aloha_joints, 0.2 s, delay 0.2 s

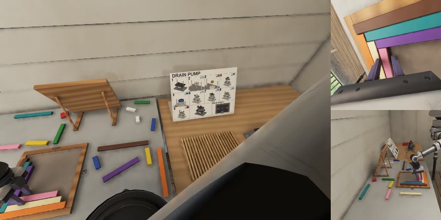R joints -77 97 113 86 85 81 107, 640 363 32, -22 9 -97, 89 -40 -24, 30. Torso joints 667. Base. Camera 236 -44 658, 57 -38 -73, -56 -83 0
[-1.346, 1.695, 1.969, 1.505, 1.478, 1.419, 1.870, 0.27, 0.667, 0.000, 0.000, 0.000]

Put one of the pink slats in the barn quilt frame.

[-1.366, 1.700, 1.970, 1.520, 1.479, 1.415, 1.875, 0.27, 0.667, 0.000, 0.000, 0.000]
